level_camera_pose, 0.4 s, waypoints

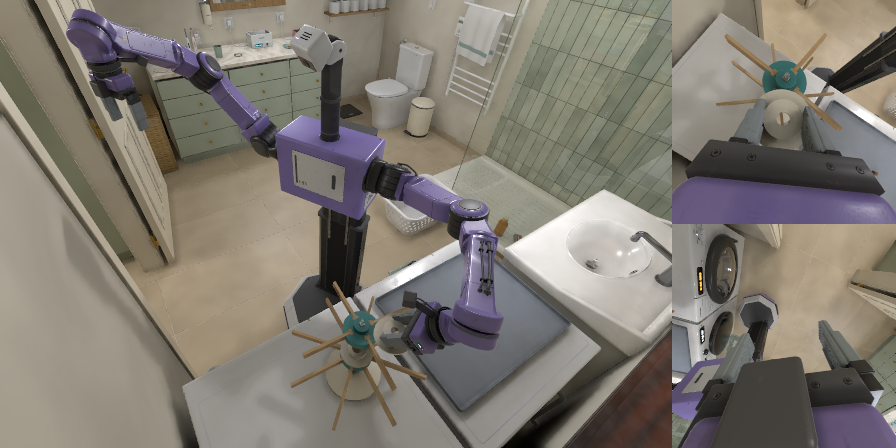R -542 441 825, 0 100 0, -89 0 46, 94. L 154 672 352, -50 79 35, 56 -1 83, 50. Base. Camera 1022, 3 70 71, 100 -4 0
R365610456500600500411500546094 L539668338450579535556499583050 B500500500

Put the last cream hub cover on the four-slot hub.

L525668347449579534556500583041
